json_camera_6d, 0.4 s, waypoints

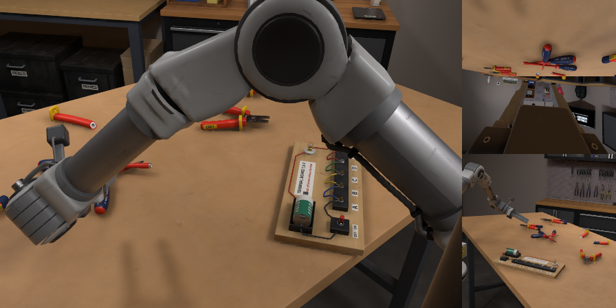R -237 36 730, -7 -13 99, -100 4 -7, 48. Camera 556, 2 -84 -54
{"arm": {"position": [-0.237, 0.036, 0.730], "rotation": [0.026, 0.991, 0.128, -0.997, 0.036, -0.071], "gripper": 0.048}}

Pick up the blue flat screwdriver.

{"arm": {"position": [-0.261, 0.048, 0.784], "rotation": [0.025, 0.992, 0.122, -0.996, 0.035, -0.086], "gripper": 0.048}}
